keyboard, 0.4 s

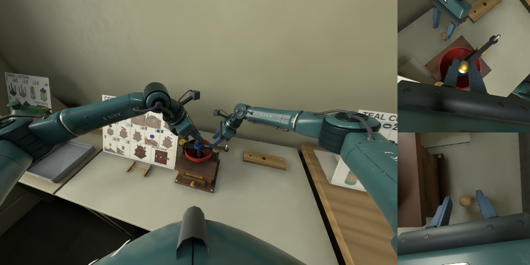R 82 478 483, -49 87 7, 14 0 99, 48. L -1 331 355, 50 84 20, 37 0 -93, 21. Base. Head -2 41. Camera 557, 0 66 75, 100 0 0

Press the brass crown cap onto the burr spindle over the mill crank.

R> d3 f32 s2 L> f7 x20
